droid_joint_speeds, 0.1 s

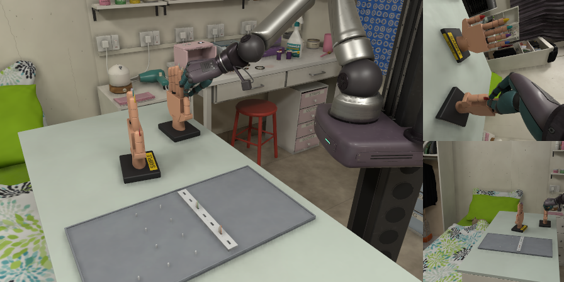R joints 77 40 80 127 -135 35 63, 541 -107 163, 41 -49 -77, 88 42 21, 0, tips 15 40 125, 17 54 126, 6 44 74, -10 40 66, -22 39 59. Torso joints 617. Base. Camera 503 921 528, -3 -89 -46, -100 3 0

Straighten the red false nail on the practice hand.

[-0.07, 0.06, -0.04, 0.00, -0.05, 0.07, 0.02, 1.00, -0.001, 0.065, -0.019, 0.000, 0.011, -0.009, 0.000, 0.000, 0.000, 0.000, 0.000, 0.000, 0.000, 0.000, 0.000, 0.000, 0.000, 0.000, 0.00]
